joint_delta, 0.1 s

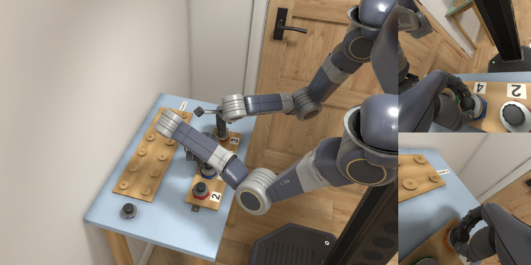R joints 8 23 -48 90 -21 -115 99, 443 -145 55, 0 0 -100, 34 -94 0, 22, tips 16 28 125, 24 65 126, 7 66 125, -10 42 56, -22 42 51. L joints -8 42 -14 56 44 -114 -112, 444 22 59, 0 0 -100, 79 61 0, 23, tips 15 -28 124, 24 -65 126, 7 -66 125, -10 -43 56, -22 -42 51. Torso joints 647. Base. Camera 257 710 935, 21 -67 -72, -95 -30 0

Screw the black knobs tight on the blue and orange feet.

R503498497504499503493485t501508498i499496499m500496499r500500500l501500501 L500498502505499502510485t500492498i499504499m500504499r500501500l501500500
